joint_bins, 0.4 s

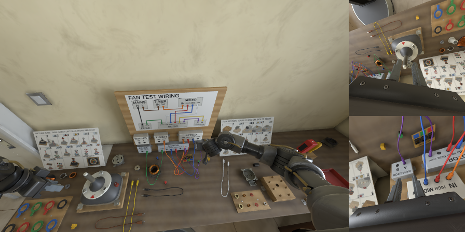R joints 47 36 -70 99 -50 -62 122, 574 -231 184, 58 -5 -81, 8 100 0, 28. L joints 110 89 -114 138 -76 -7 110, 326 450 352, 17 -10 -98, 47 88 -1, 28. Torso joints 921. Base. Camera 133 -5 864, 74 -6 -67, -7 -100 0

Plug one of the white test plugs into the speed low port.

114 154 108 119 186 139 112 64 128 129 128 128 128 128 127 64 128 128 128 128
